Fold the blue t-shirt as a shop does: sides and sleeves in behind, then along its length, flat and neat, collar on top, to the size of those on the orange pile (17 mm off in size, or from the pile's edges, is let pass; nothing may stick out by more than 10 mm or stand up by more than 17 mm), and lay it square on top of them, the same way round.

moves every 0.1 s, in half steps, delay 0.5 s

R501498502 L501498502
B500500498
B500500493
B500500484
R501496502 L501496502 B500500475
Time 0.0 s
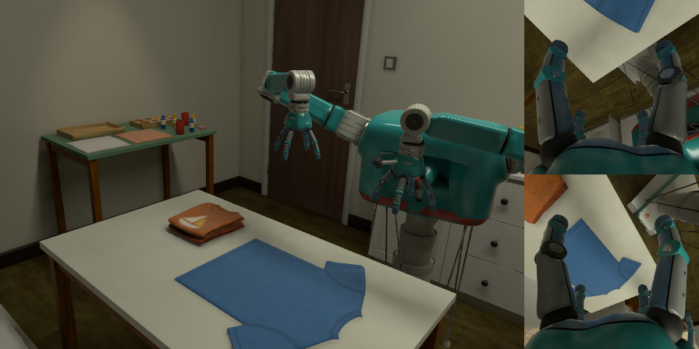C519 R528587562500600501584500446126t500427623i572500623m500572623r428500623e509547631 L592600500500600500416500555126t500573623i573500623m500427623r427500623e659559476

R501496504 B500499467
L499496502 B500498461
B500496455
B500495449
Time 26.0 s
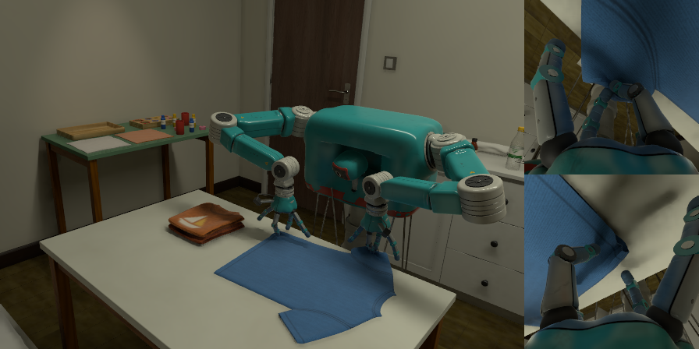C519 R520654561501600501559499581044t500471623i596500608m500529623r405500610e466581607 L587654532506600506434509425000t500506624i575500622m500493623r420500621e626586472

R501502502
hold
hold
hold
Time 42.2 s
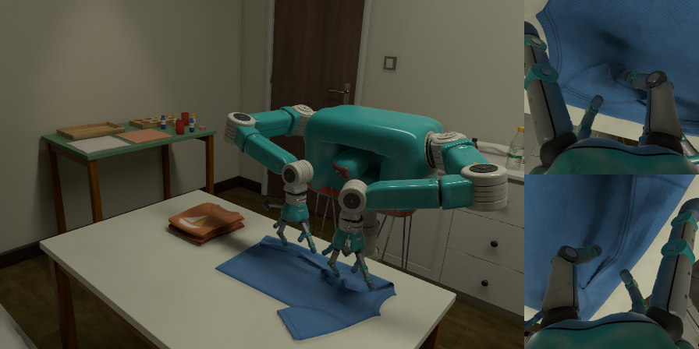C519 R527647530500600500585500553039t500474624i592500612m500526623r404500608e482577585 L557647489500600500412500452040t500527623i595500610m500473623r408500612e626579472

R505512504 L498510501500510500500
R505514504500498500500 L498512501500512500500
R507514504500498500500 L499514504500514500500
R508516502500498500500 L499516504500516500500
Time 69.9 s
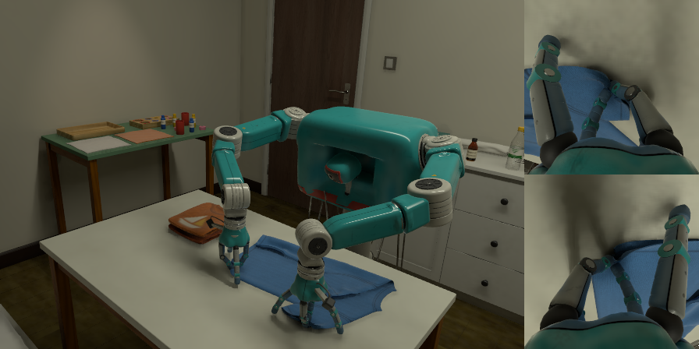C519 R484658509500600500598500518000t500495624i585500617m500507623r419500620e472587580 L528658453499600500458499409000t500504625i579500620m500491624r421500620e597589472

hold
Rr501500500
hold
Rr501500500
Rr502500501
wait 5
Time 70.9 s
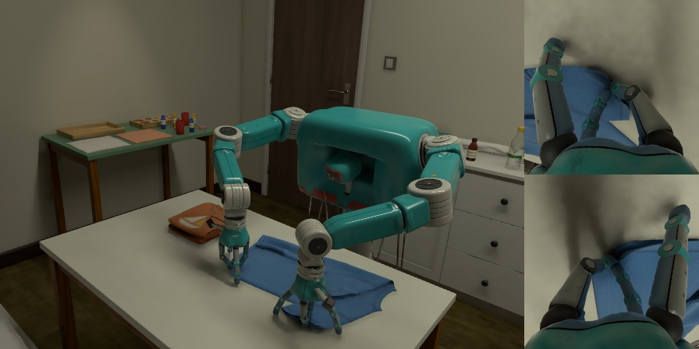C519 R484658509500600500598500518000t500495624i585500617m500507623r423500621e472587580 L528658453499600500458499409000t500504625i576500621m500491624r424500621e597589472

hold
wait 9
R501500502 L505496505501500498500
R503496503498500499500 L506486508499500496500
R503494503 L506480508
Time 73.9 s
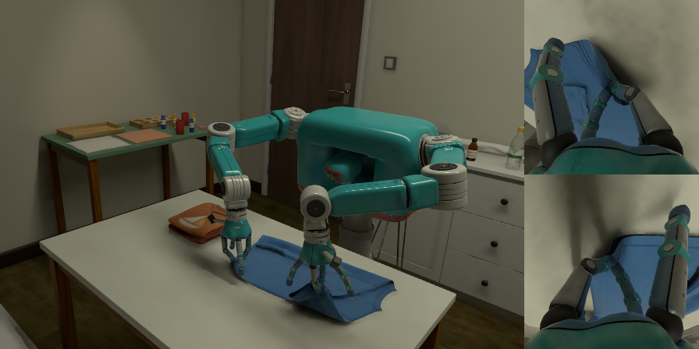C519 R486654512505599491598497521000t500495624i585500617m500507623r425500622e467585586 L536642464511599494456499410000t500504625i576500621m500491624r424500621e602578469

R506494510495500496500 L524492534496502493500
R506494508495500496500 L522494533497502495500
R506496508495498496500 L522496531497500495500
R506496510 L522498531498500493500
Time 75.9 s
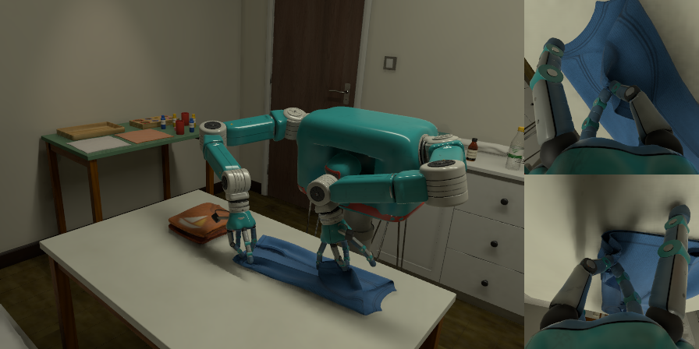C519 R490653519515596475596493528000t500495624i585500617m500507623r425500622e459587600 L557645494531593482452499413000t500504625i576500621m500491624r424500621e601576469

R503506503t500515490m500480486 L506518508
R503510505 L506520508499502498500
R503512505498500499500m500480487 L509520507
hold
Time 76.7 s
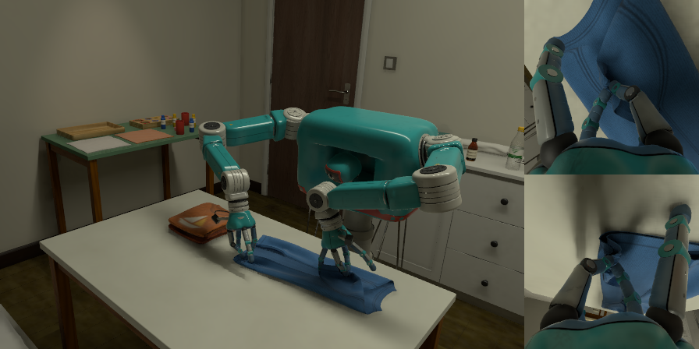C519 R491653519517594472595492529000t500496623i586500617m500507623r425500622e458589602 L559652498533592479451497413000t500504625i576500621m500491624r426500622e598580470

R501510502500502508500 L509516505496504501500
R503508503501502513500 L510514503492504506500
R501506502500502515500e506490485 L508510502491506510500
R501504502501502517500 L505508504492506514500
R501502502503504519500 L503504503493506519500
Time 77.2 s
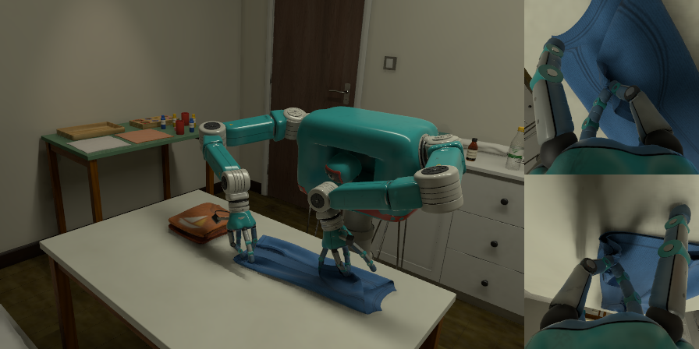C519 R491653520516595472595492530000t500496623i585500617m500507623r425500622e458588602 L559652498532592479451497413000t500504625i576500621m500491624r426500622e599580470

R502500501504504522500 L504500501492506523500
R502498501504502522500 L504498499491504525500
R504498501504502522500t500511494m500485492 L504496501493504525500e522496494
R504496501506502522500t500508496m500490495 L501496502493504525500
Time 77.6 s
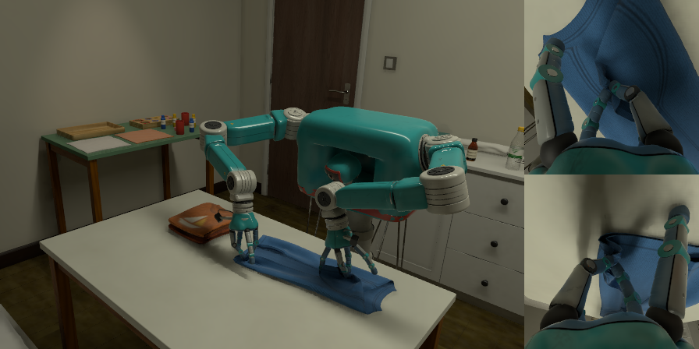C519 R491654520507596474596501528000t500496623i585500618m500507623r425500622e459586599 L560653498522595476450489414000t500504625i576500621m500491624r427500622e603580468

R504498501505502520500r499500499 L502496501493504525500
R502498501503502518500 L504496501494504523500
R502498501504502516500r498500499 L504496501495504519500
R502498501505502512500i501500499 L502498501496504513500
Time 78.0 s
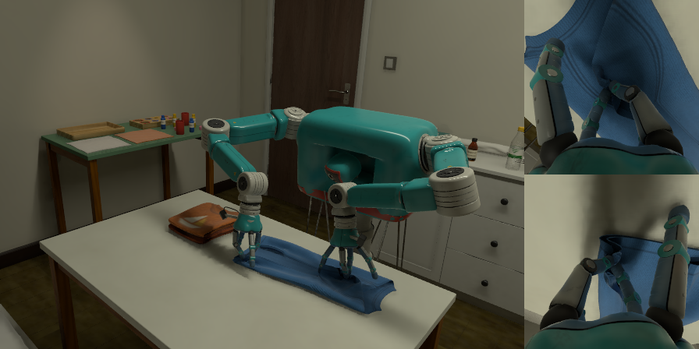C519 R491655520491597478595515527000t500496623i585500618m500507623r425500622e462584594 L560654498504595470450476417000t500504625i576500621m500491624r425500622e608580466

R500498500502502507500 L502498501498502508500
hold
Ri498500501
Ri497500502
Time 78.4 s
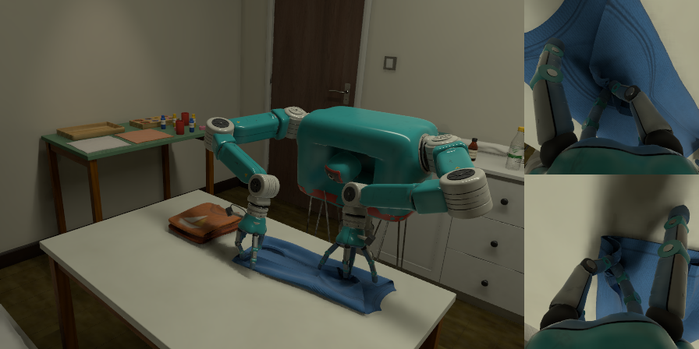C519 R491655520476595482592528526000t500495624i585500618m500508624r424500622e465582588 L560653498485593466454463420000t500504625i576500621m500491624r425500622e613580465

Ri496500502
hold
hold
Ri497500501
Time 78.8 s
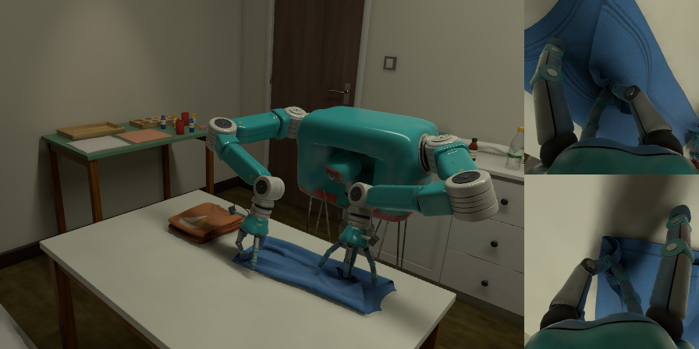C519 R491655520470594484591533525000t500495624i585500617m500508624r423500621e467582586 L560653498478591464455458421000t500504625i576500621m500491624r425500622e615581464

hold
Ri497500501
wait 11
R503496503 L501498502499498502500t500483489m500522486
Rt500502497i505500498m500496496r495500497 Lt500491493i505500498m500514491r494500497
R503498503t500491499i513500493m500506499r489500493 L503498503t500506498i514500492m500499497r486500492
R503498503t500484500i516500490m500513500r485500491 L503498505t500516500i516500491m500488499r483500490
R505496504t500483500i513500491m500515501r489500493 L503496505502500501500t500517499i514500491m500486500r485500490
R506494502503500497500t500489500i509500493m500511501r491500494 L503494505504500499500i510500492r490500492
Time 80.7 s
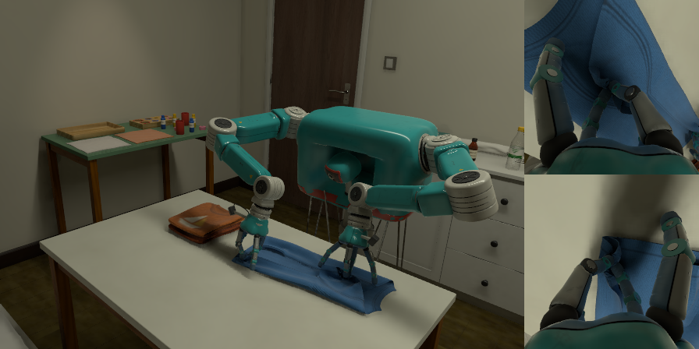C519 R491655520470594484591533525000t500495624i577500621m500508624r423500621e467582586 L560653498478591464455458421000t500504625i576500621m500491624r425500622e615581464

R506490502504500495500t500496500r495500495 L503490503507500496500t500505499
R503488503504500493500r496500496 L501488502510500493500
R501484502505500489500 L501486502513500491500i503500497m500499500
R501482502508500486500 L501482502517500490500r499500500
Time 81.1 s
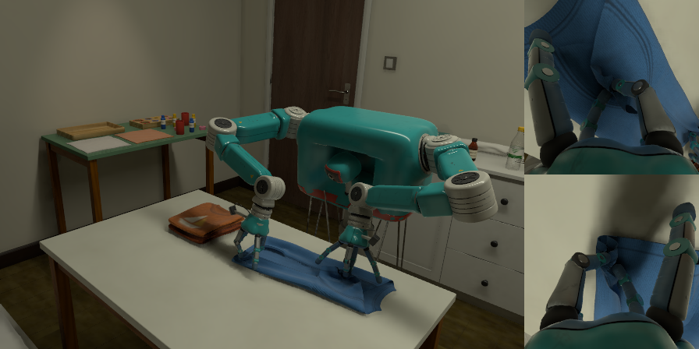C519 R492655520470594484591533525015t500485623i590500614m500514623r411500614e467582586 L560654499478591464456458421012t500513624i589500615m500488622r411500614e615582464

R503480503508500486500 L503480503520500489500
R501480502508500486500 L501480502520500489500e511476499
R500480500506500487500e497492503 L501482502518500488500
R502484501505500489500e500490500 L500484500515500490500
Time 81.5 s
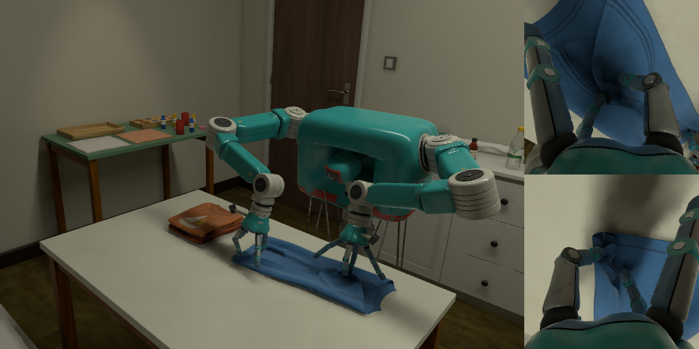C519 R493653521475596487592528526030t500478623i596500609m500522623r405500609e467581586 L561652499482594470454465418031t500522623i593500611m500478623r404500609e617580464

R502486501505500491500 L500488500512500493500
R502490501504500493500 L501492502509500496500
L501494502505500497500
hold
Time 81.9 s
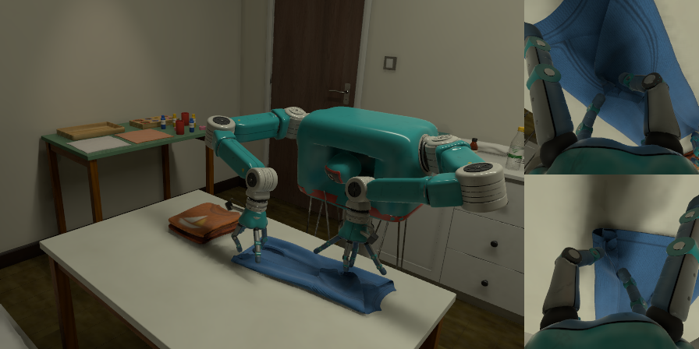C519 R493650521486599493595516528030t500478623i596500609m500522623r404500608e466580587 L561649500490598484452481414031t500522623i593500611m500478623r403500608e619576463

R502496501500500500500
hold
R499498502500498500500t500505500m500496500
R498500501500488500500m500495500 L500500500502500501500
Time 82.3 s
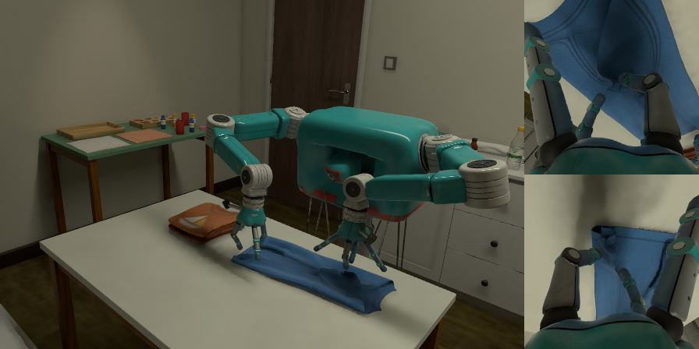C519 R493648521492600496596509528030t500478623i596500609m500522623r404500608e465579588 L561647500495600492451491413031t500522623i593500611m500478623r404500608e621574463

R496502499502476499500t500505500m500495500 L500500500502500499500
R494502498502470499500t500505500m500495500 L500502500503500497500
R494502498502470499500t500505500m500495500 L499502502505502497500
R492502498502470499500t500505500m500494500 L501504502507502498500
R494502498502470499500t500505500m500494500 L500504500505500497500
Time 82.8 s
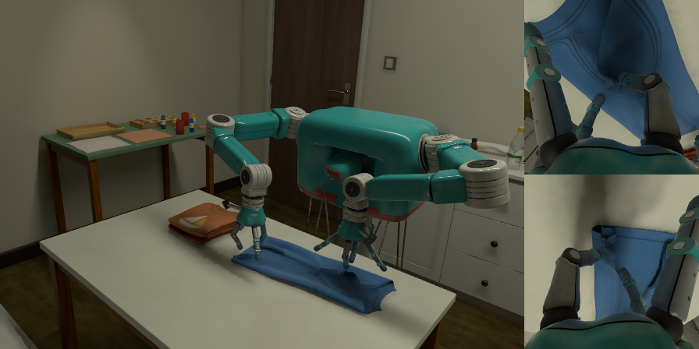C519 R493648521493600496595508530027t500480623i596500609m500521623r404500608e465579587 L561647500495600493451491413031t500522623i593500611m500478623r404500609e621574463

R494502498502470499500t500503500 L500504500505500495500
R492502498502470499500t500505498i499500500m500493497r500500501 L500504500507502496500
R494502498502470499500t500501499i500500499m500498499 L500504500507502496500
R494502498502468499500t500505497i499500500m500492496r501500501 L500504500507500496500
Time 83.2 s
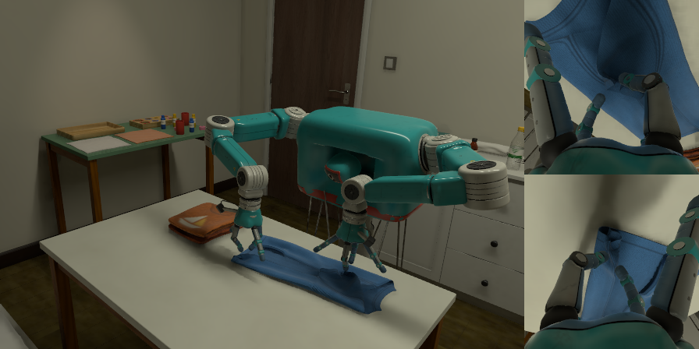C519 R492649520495600496586506550015t500486623i596500609m500515623r404500608e465580588 L561648500497600496450495413031t500522623i593500611m500478623r404500609e621574463

R494502498502468499500t500508496i497500503m500488494r505500504 L499506502507500496500
R494502498502470499500t500511494m500484490r505500504 L498506501507502496500
R494502498502470499500i495500504r505500504 L499504502507502496500
R492502498502470499500t500496502i502500498m500505503r497500497 L500504500507502496500
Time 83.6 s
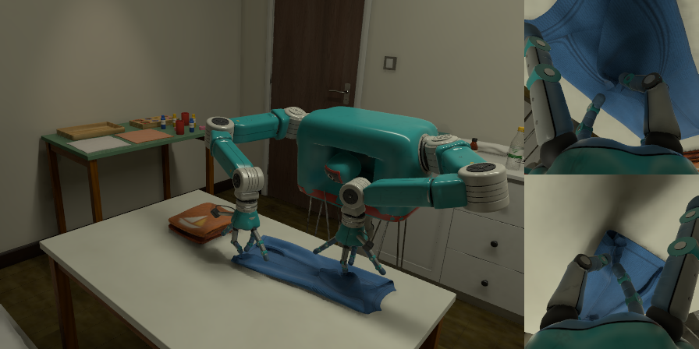C519 R490650520497600497572504569004t500491623i595500609m500509622r403500608e465581588 L561649500500600501450501414031t500522623i593500611m500478623r404500609e621576463

R494502498502470499500m500506503 L500506500507502496500
R494502498502472501500t500496502 L500506500507500496500
R496504499502484501500 L499504502505500497500
R499508502r499500500 L499502502505502497500
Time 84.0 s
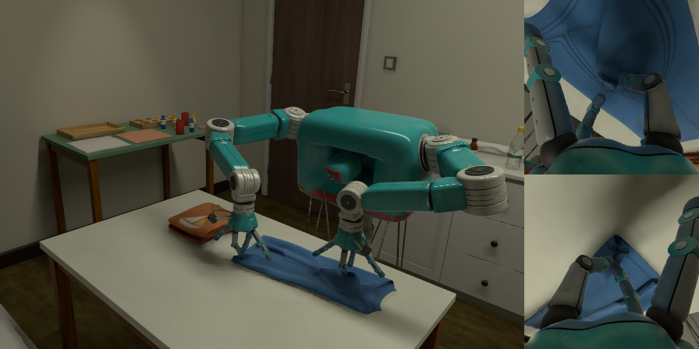C519 R489651519499600499554502584000t500495621i593500611m500504620r408500612e465582588 L561651500504600507449508414031t500522623i593500611m500478623r404500609e620577463

R501510502t500501500m500500501 L500502500505502497500
R502512501 L500502500505500497500
R502512501m500499500 L500502500505500497500
R501510502e500500500 L500502500
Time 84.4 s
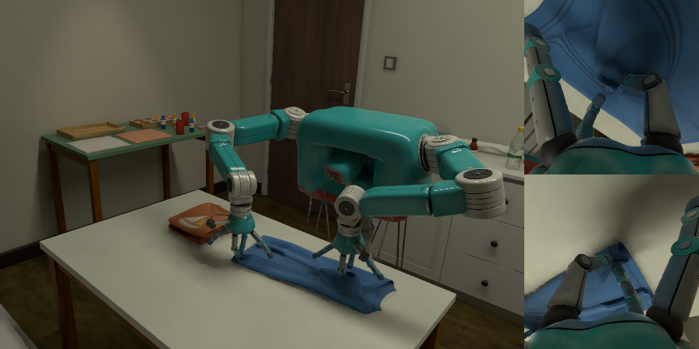C519 R487652518500600500534500594004t500491623i595500609m500509623r405500609e466584587 L560653500507599513449515415031t500522623i593500611m500478623r404500609e620579463

L501500502502500499500
Rt500499500
hold
Rm500501500
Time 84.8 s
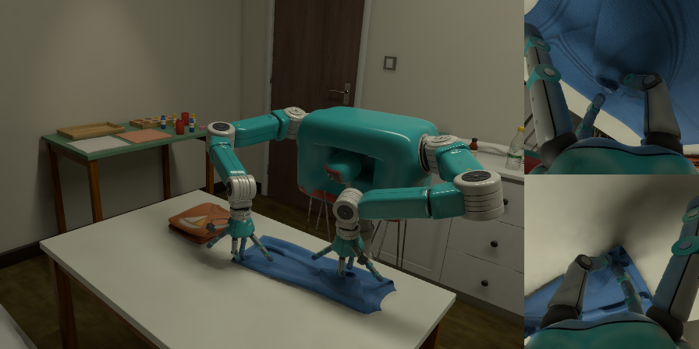C519 R487655518500600501534499594004t500492623i596500609m500509624r404500608e466585587 L560654500510598516449519416031t500522623i593500611m500478623r404500609e619581463

hold
R500500500
hold
R502500501
R501502502m500501501
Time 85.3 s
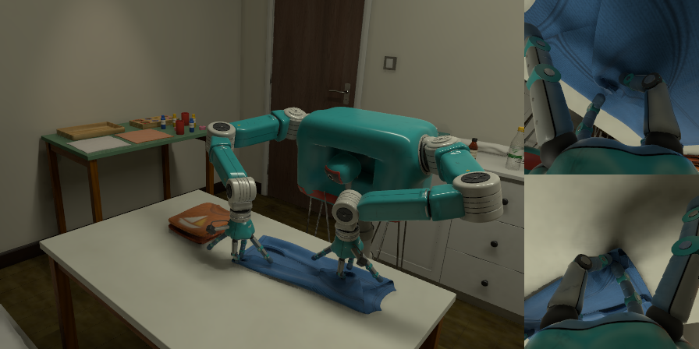C519 R487656519500600501534499594004t500491623i596500609m500508623r404500609e466585586 L560654500511598518449521417031t500522623i593500611m500478623r404500609e619581463

hold
L500498500
hold
Rm500502501
R502500501
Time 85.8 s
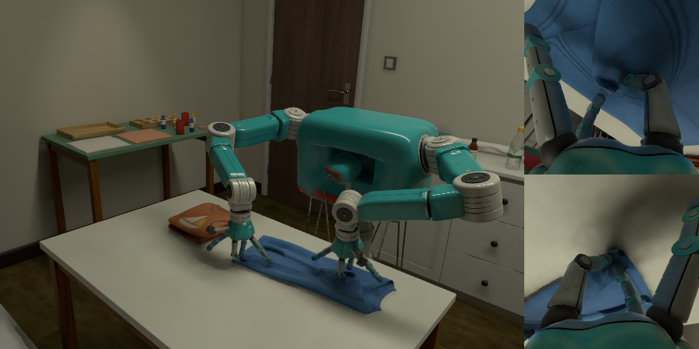C519 R487657518500600501534499594004t500491623i596500609m500508623r404500609e466585586 L560654500511598518449521417031t500522623i593500611m500478623r404500609e619581463

Rm500503501
hold
Rm500503502
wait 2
R501500502t500491500m500513501
R501502504t500483500m500525500
R502500507t500478500m500536499
R504500509t500482500m500535498
R504500507m500529498
R502500507m500519498
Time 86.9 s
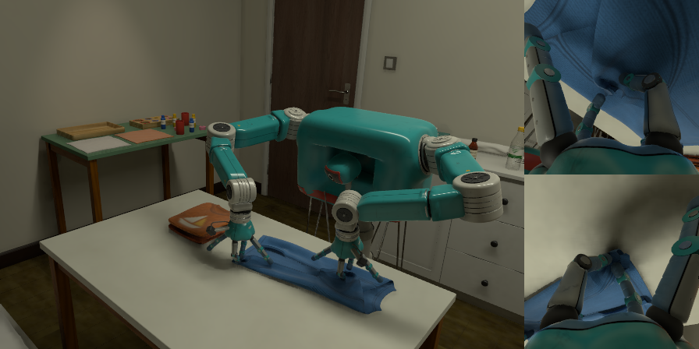C519 R487657519500600501534499594004t500491623i596500609m500508623r404500609e466586586 L560654500511598518449521417031t500522623i593500611m500478623r404500609e619582463

R502500507m500511499
R504500509m500503501
R504498509m500498502
R502500507m500494503
